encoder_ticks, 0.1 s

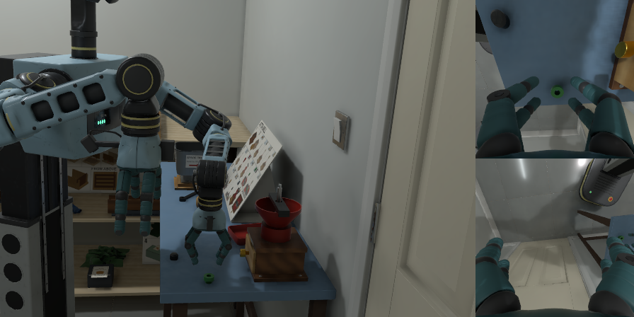R joints 63 80 -42 100 -91 111 90, 419 -446 335, 0 1 -100, -30 95 0, 112, tips 19 -79 123, 19 79 123, -19 79 123, -19 -79 123. L joints 62 12 -90 87 -117 84 96, 408 -24 60, 0 0 -100, 94 33 0, 45, tips 19 30 131, 19 -31 131, -19 -30 131, -19 30 131. Torso joints 768. Base. Camera 761 -1172 653, -24 93 -27, 96 26 6
2766,2962,1567,3183,1017,3316,3073,112,19,-79,123,19,79,123,-19,79,123,-19,-79,123,2755,2180,1029,3036,716,2999,3141,45,19,30,131,19,-31,131,-19,-30,131,-19,30,131,768,0,0,2048

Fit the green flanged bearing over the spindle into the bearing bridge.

2766,2962,1567,3183,1017,3316,3073,112,19,-80,123,19,80,122,-19,80,123,-19,-80,122,2751,2171,1025,3016,713,2990,3133,45,19,30,131,19,-30,131,-19,-29,131,-19,30,131,768,0,0,2048
